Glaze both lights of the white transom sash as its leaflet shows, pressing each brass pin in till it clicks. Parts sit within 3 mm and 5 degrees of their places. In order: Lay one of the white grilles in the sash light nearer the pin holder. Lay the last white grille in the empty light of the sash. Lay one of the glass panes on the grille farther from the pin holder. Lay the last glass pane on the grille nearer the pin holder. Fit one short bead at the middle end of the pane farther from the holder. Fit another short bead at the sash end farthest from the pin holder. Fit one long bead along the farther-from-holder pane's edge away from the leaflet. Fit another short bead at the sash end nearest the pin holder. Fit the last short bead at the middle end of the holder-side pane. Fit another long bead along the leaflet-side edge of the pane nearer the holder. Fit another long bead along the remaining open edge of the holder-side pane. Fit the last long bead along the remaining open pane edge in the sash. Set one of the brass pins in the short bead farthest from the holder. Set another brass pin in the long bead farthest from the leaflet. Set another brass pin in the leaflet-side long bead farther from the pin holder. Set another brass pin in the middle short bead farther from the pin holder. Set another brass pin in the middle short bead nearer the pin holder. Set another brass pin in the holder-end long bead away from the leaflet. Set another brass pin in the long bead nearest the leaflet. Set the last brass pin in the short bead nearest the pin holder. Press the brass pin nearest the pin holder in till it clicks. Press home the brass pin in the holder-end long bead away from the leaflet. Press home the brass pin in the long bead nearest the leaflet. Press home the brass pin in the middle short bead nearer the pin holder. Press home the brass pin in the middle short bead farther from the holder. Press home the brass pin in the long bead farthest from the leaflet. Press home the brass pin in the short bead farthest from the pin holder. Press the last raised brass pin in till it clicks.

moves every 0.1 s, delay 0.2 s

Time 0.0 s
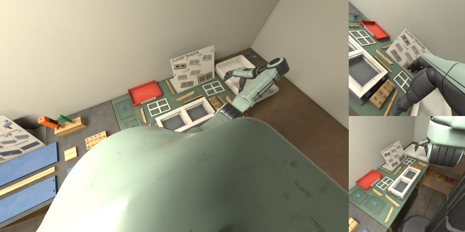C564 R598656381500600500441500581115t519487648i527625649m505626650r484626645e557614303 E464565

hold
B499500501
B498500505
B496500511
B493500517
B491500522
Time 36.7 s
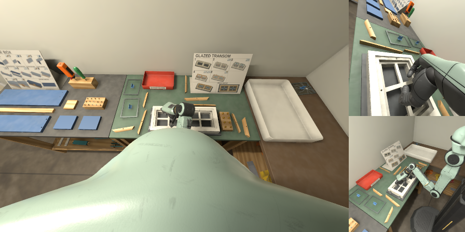C562 R489680347501600503430499571014t523533629i523579631m508553589r487548580e500663253 E500562

R464497536507492497500t500498500
R459498540508490497500t500500499i500496499m500500499r500500499
R457498542509490497500t499500500i499500500m500500501r500500501
R458499542510490497500t500502499i500499499m499500500r499500500
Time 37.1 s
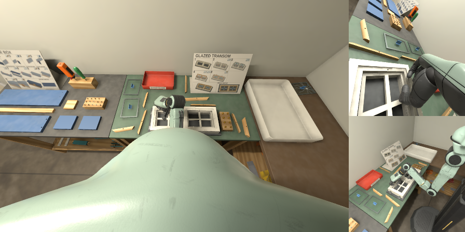C562 R474678362505599512422496562014t523532629i524578631m508553589r487548580e499662265 E500562

R458499541510490498500t500502500i500502500m500500501r500500501
R458500542510490499500t500501500
R458500542510490499500
R458501542510490499500
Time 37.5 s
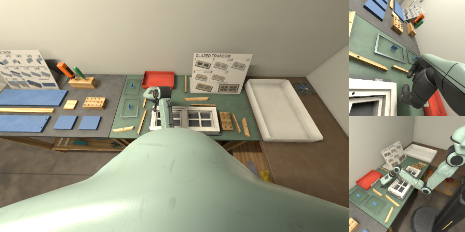C562 R454678384506596527412493547012t522535628i524578630m508553590r487548580e494658279 E500562

R459501542510490500500
R459501542511490500500
R459501542511490500500
R460502541510490501500
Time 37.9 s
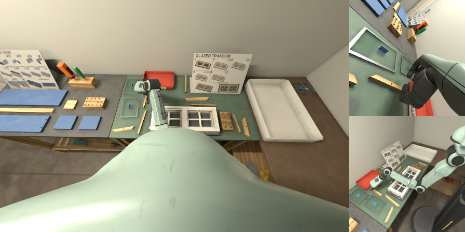C562 R435679403503591541406489532012t522535628i523578630m508553590r487548580e487652293 E500562

R461503540510490501500
R465503537510491501500
R469502532509493501500
R473503529507493502500
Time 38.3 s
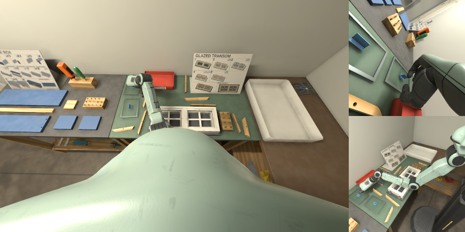C562 R420679419497586551403486518012t522535628i523578630m508553590r487548580e479641307 E500562

R477504525506494502500
R482504520505496501500
R489504512504497501500
R496502505
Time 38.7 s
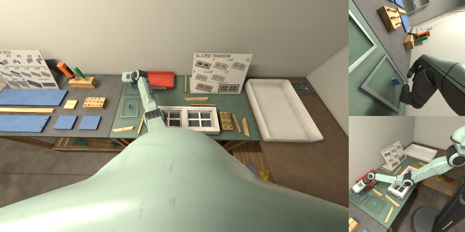C562 R409681430492582557402484509012t522535628i523578630m508553590r487548580e474630318 E500562

hold
hold
hold
hold
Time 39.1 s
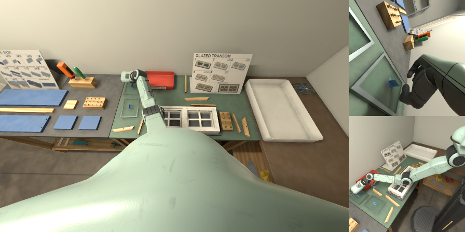C562 R408681432490580559402483507012t522535628i523578630m508553590r487548580e473629320 E500562

R501508499
R502516498
R502520499
R501520500t500501500i500499500
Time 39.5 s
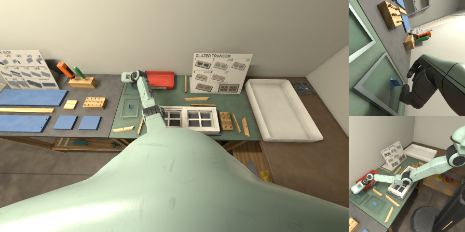C562 R409685431490580559402483507012t522535628i523578630m508553590r487548580e473629320 E500562

R500517499t500505500i500495500
R500512499
R500505500i501495500
Ri501495500
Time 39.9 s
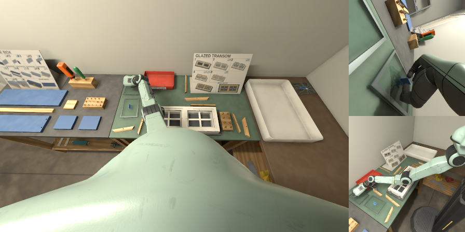C562 R409692431490580559402483507006t522538628i524574630m508553590r487548580e473627321 E500562

Rt500501500i501495500
Rt500501500i500495500
Rt500503500i500495500
Rt500504500i500495500
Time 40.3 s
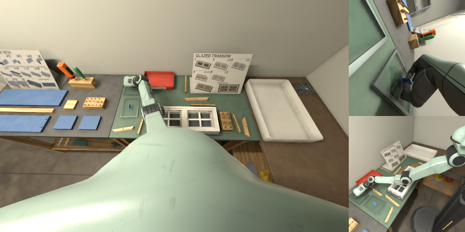C562 R409692431490580559402483507001t522540629i525568630m508553590r487548580e473627321 E500562

Rt500504500i501495500
Rt500504500
Rt500504500i500501500
Rt500504500
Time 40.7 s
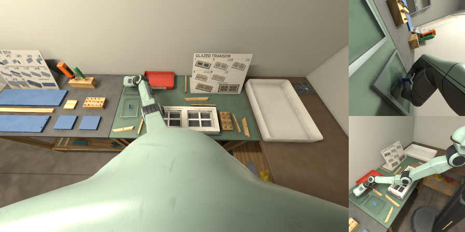C562 R409692431490580559402483507000t522544629i525564631m508553590r487548580e473627321 E500562

Rt500499500i500499500
Rt501502499i501494498m500500499r500500498
R500499500t501505497i502491496m500499496r500500496
R500493500t501508495i502491494
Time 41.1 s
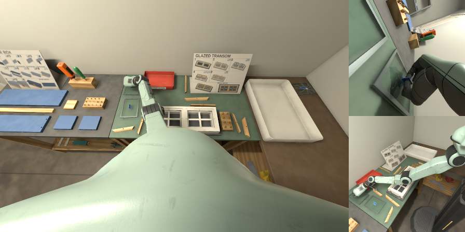C562 R409692431490580559402483507000t523546629i525563631m508553589r487548579e473627321 E500562

R500485500i501492495m500500496r500500496
R500473500t501509495m500500496r500500497
R502465498500501500500t501509496m500500496r500500497
R506468493500503500500m500500496r500500497
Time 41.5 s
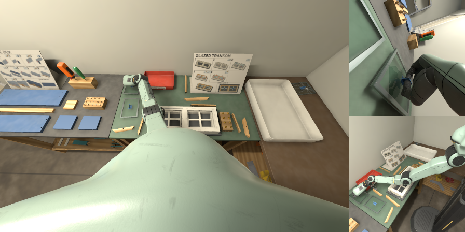C562 R409686431490580559402483507000t522546628i525562631m508552584r487548575e474629319 E500562

R510473489500506500500m500500496r500501497
R512477486500507500500
R515478484500509500500i502492495m500500496r500501497
R520482479500511500500
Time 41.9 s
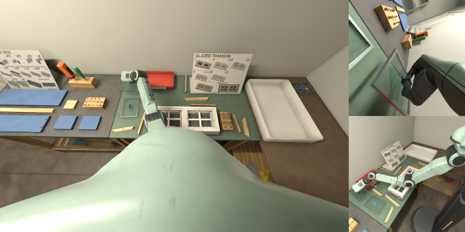C562 R413674427494580559403483514000t522546629i525563631m508552579r487549571e476637312 E500562

R523484476500513500500
R525485474500514500500m500502499r500501498
R528486470500516499500
R532488466500519499500
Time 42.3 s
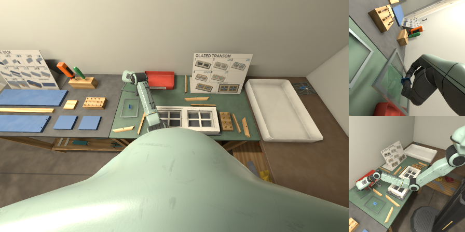C562 R423667417505580560407482532000t523547629i526563631m508553576r487550569e479647299 E500562

R536490461500521500500
R540491457500523500500
R543493455499525499500
R544494456499525499500
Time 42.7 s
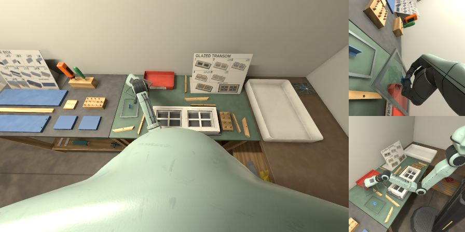C562 R439663399523580555421482558000t523547629i526563631m508554576r487551568e484656282 E500562

R544497456500525499500
R544499455500526499500
R544501455499526499500
R544503456499526499500
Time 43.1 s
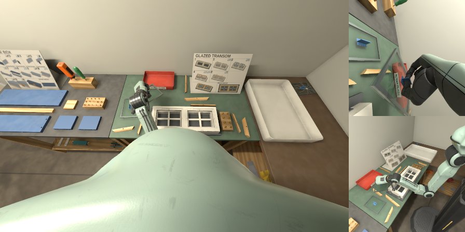C562 R459662379541580543448482583000t523547629i526563631m508554576r487551568e490661265 E500562

R544506457499525499500
R544509457499525498500
R542512459499524498500
R538516463499521499500
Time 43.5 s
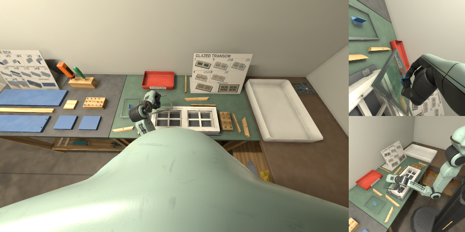C562 R479664359554581525482482597000t523547629i526563631m508554576r487551568e496663252 E500562

R528518473499516499500
R516518484499510499500
R507513492499505499500
hold
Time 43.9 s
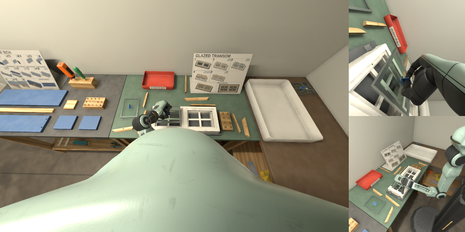C562 R492672346558581511505482598000t523547629i526563631m508554576r487551568e502663243 E500562

R500501500
hold
hold
R500502500499501497500
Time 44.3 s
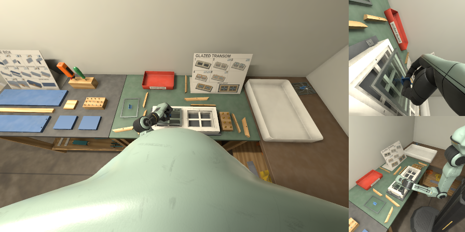C562 R492674346559580510507483598000t523547629i526563631m508554576r487551568e502663242 E500562

R501507499497504492500
R501510499497504492500
R500510500
R500510500500500499500
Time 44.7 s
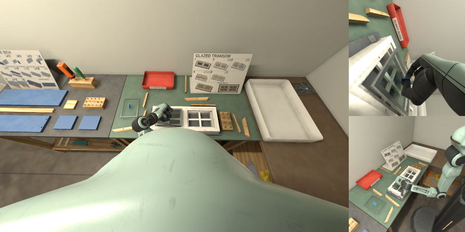C562 R493676345566575505509485598000t523547629i526563631m508554576r487551568e501663244 E500562

R500510499
R500509499
R500507500
R500505500
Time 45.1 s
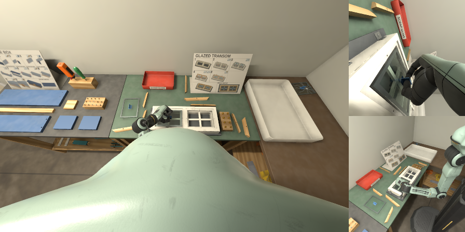C562 R493680345567574505509485598000t523547628i526563631m508554576r487551568e502663243 E500562

hold
hold
R500496500
R500488500
R501481500
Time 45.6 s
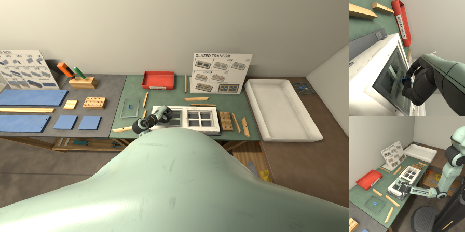C561 R493681345566575505509485598000t522547628i526563631m508554576r487551568e502663244 E500562

R500480500
R500487500
R500495500
Rt502508495r500501500
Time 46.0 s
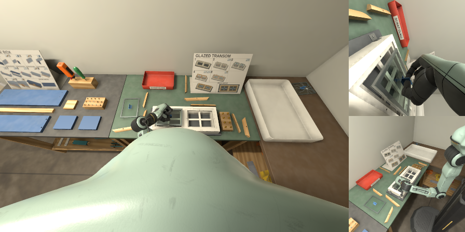C562 R493674345566575505509485598000t522547628i526563631m508554576r487551568e500663245 E500562

hold
R499500499
R498504499502499503500
R497508500503498505500
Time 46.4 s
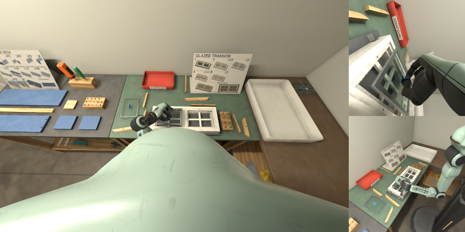C562 R493674345566575505509485598000t523547628i526563631m508554576r487552567e500663245 E500562

R498510500
R499510500
R499510500500500501500
R499510500
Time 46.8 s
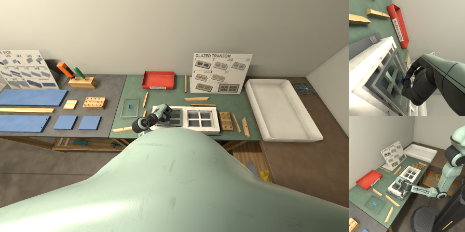C562 R492678346563577508508483598000t523547628i526563631m508554576r487552567e502663242 E500562

R500508499
R500505499
R500502500
hold
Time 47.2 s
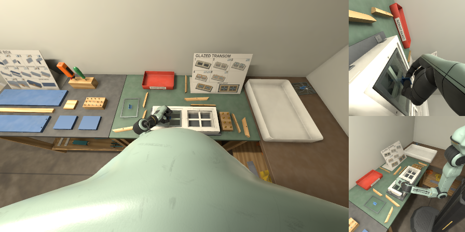C562 R492682345563578508509483598000t523547628i526563631m508554576r487552567e503663241 E500562

hold
R500501500t501504498i500496498
Rt500501500i500499500
R500500500t500499500i500501500
hold
Rt500499500i500501500
Rt500499500i500501500
Rt501495500i500506500m500500501r500500501
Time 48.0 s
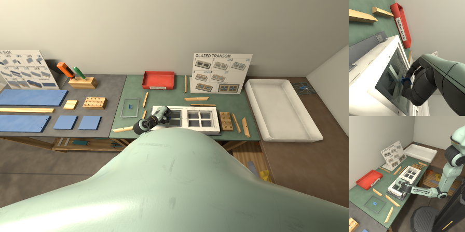C562 R492682346562578508509483598000t522545628i526565631m508554576r487552567e503663241 E500562

Rt501489501i499511499m500499506r500498505
Rt500492500i498509499m500498509r500497508
Rt499497500i498504500m500498509r500497508
Rm499500507r500499506
Rr500500504
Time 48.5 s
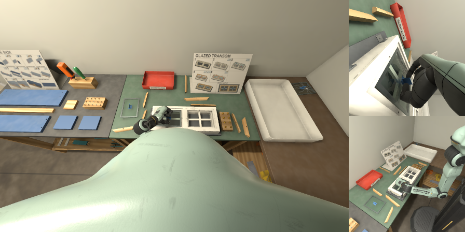C562 R492682346562578508509483598008t523537628i525574630m508552585r487548575e503663241 E500562

Rt500501500m500500503
hold
R500495500t500497500i499504500m500500501r500500501
R500486500
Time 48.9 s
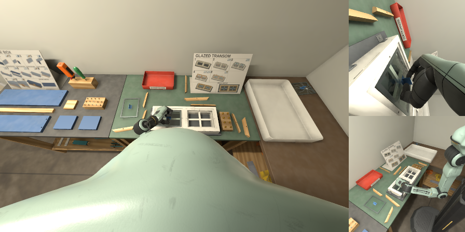C562 R492682346562578508509483598006t522538628i524574631m508552589r487548579e503663241 E500562

R495481502500497501500
R486482504500491503500
R475485508499484506500
R465488512499478509500
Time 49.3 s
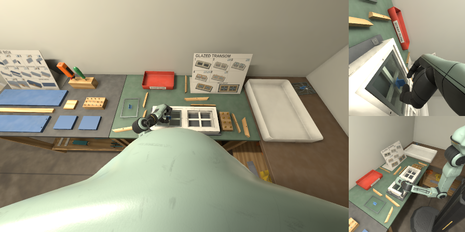C562 R489675347560579512503483599011t522535628i523578631m508552590r487548580e502663243 E500562

R458492514498474511500
R455495516496472511500
R456497517495472511500
R457499517495473511500
